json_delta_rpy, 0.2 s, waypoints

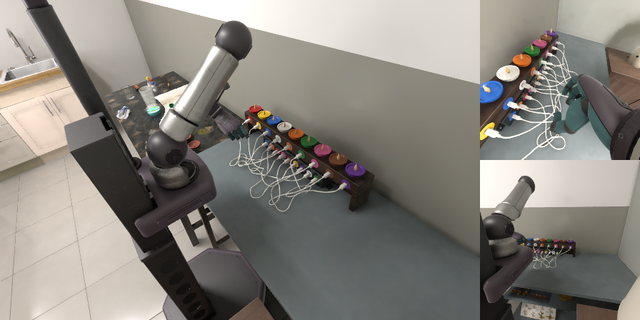R 397 139 179, 46 0 -89, -1 -100 0, 25, tips 16 20 106, 16 75 107, 6 44 74, -10 40 66, -22 39 59. Base. Camera -40 -634 801, 35 67 -65, 82 -55 -13

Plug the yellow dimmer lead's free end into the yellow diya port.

{"arm": {"position": {"x": -4.4, "y": -5.9, "z": -1.4}, "rotation": {"roll": -0.1, "pitch": 0.2, "yaw": -0.2}, "thumb": {"thumb_x": -0.1, "thumb_y": 0.1, "thumb_z": -0.1}, "index": {"index_x": 0.0, "index_y": 0.0, "index_z": -0.1}, "middle": {"middle_x": 0.0, "middle_y": 0.0, "middle_z": -0.6}, "ring": {"ring_x": 0.0, "ring_y": 0.1, "ring_z": -0.1}, "little": {"little_x": 0.1, "little_y": 0.3, "little_z": 0.1}}, "base": {"forward": 0.1, "left": 0.0, "turn_left": 0.0}}
